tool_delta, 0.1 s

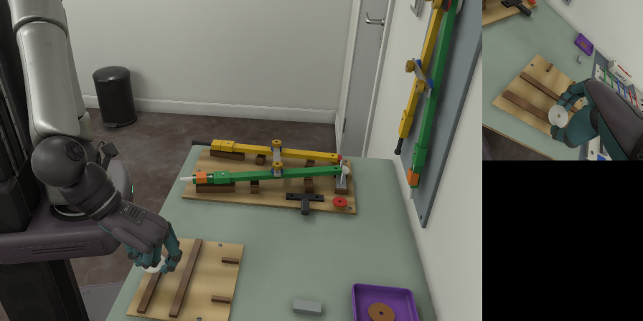R -158 543 517, 0 100 0, 99 0 -16, 34, tips 15 22 124, 24 71 125, 6 70 125, -10 41 57, -22 41 52. Base. Camera 593, 0 54 84, 100 1 0

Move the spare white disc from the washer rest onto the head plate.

R502503468500500500485t501510498i499494499m500495498r500501499l500500500 B500500500
